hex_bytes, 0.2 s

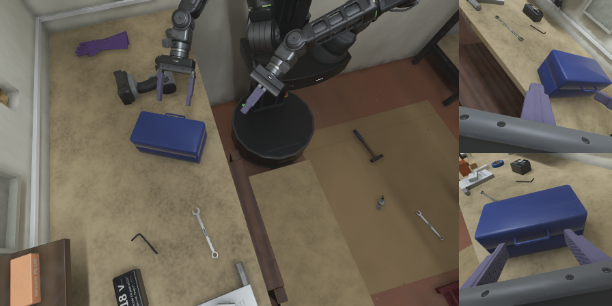R -203 734 520, -17 55 -82, -98 0 20, 95. L 47 715 466, -61 49 -62, -78 -27 56, 0. Camera 1776, -1 92 39, 100 1 0

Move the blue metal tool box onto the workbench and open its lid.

7D779C80C7F680B8052238027FF7DE800800800FFF
